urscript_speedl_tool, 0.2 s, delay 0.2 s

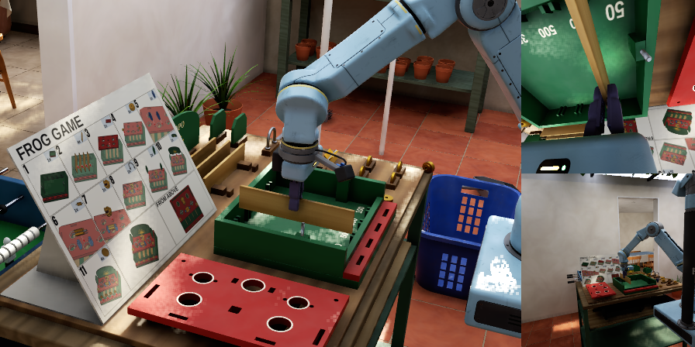R 92 614 1216, 0 100 1, -37 1 -93, 5. Camera 730, 2 42 91, 100 -5 0

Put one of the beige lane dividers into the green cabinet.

speedl(in_tool([0.000, 0.001, 0.000, 0.00, 0.00, 0.00]), a=5)
rq_move(255)
